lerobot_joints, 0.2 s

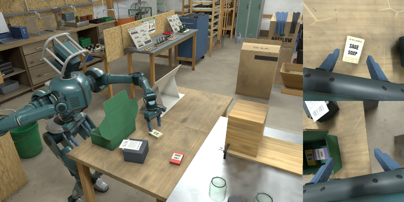R joints 122 75 -104 133 -81 76 -126, 374 -235 948, 30 22 -93, 11 -98 -19, 101. L joints 93 26 -92 71 -92 83 -146, 593 141 864, 14 -4 -99, -19 -98 1, 69. Torso joints 279. Base. Camera 1282 -900 1696, -50 74 -46, 84 54 -4
{"right_j1.pos": 121.9, "right_j2.pos": 74.6, "right_j3.pos": -104.5, "right_j4.pos": 132.9, "right_j5.pos": -81.4, "right_j6.pos": 76.2, "right_j7.pos": -125.6, "right_grip.pos": 92, "left_j1.pos": 92.7, "left_j2.pos": 26.1, "left_j3.pos": -91.7, "left_j4.pos": 70.9, "left_j5.pos": -91.5, "left_j6.pos": 82.9, "left_j7.pos": -145.9, "left_grip.pos": 63, "t1.pos": 278.5, "forward.pos": 0.0, "left.pos": 0.0, "turn_left.pos": 0.0}

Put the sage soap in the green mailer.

{"right_j1.pos": 121.9, "right_j2.pos": 74.6, "right_j3.pos": -104.5, "right_j4.pos": 132.9, "right_j5.pos": -81.3, "right_j6.pos": 76.2, "right_j7.pos": -125.6, "right_grip.pos": 92, "left_j1.pos": 92.5, "left_j2.pos": 26.0, "left_j3.pos": -91.8, "left_j4.pos": 70.9, "left_j5.pos": -91.8, "left_j6.pos": 82.6, "left_j7.pos": -145.8, "left_grip.pos": 63, "t1.pos": 278.5, "forward.pos": 0.2, "left.pos": 0.1, "turn_left.pos": 0.0}
